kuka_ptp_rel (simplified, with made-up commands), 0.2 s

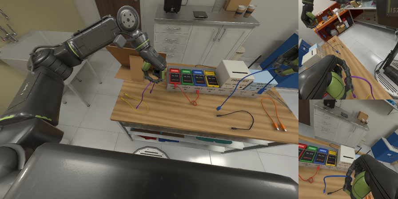R joints 96 86 -65 118 81 -87 55, 417 -392 363, 7 17 -98, 93 -36 0, 0, tips 18 36 106, 20 49 108, 7 45 63, -10 43 56, -22 42 51. L joints 84 30 -70 97 115 -82 -29, 389 25 282, -17 5 -98, 19 98 1, 0, tips 18 -36 106, 21 -48 108, 7 -45 63, -10 -43 56, -22 -41 51. Torso joints 466. Base. Head 7 57. Camera 93 7 602, 54 7 -84, 12 -99 0

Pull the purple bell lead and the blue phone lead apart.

R: GRIP(0.2)
L: PTP_REL {A1 -0.80, A2 -2.28, A3 -1.46, A4 0.88, A5 -3.63, A6 3.80, A7 4.72}
